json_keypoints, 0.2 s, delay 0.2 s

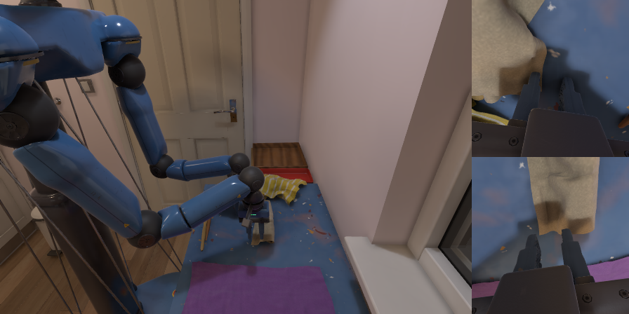R 496 -12 873, 4 0 -100, 100 -4 4, 29. L 442 147 834, 0 1 -100, -94 -35 0, 27. Base. Camera 494 -612 1504, -7 87 -48, 100 6 -5
{"right": {"points": [491.2, -12.1, 992.4, 472.1, -11.0, 871.4, 520.9, -12.9, 873.6]}, "left": {"points": [442.3, 146.1, 953.7, 420.1, 138.8, 833.6, 464.0, 154.9, 833.7]}, "base": [0.0, 0.0, 0.000]}

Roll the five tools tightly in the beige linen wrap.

{"right": {"points": [499.6, -7.6, 983.5, 478.2, -6.0, 863.0, 527.1, -8.4, 864.2]}, "left": {"points": [433.6, 143.2, 951.1, 411.4, 135.9, 831.1, 455.3, 152.0, 831.2]}, "base": [0.1, 0.0, 0.000]}
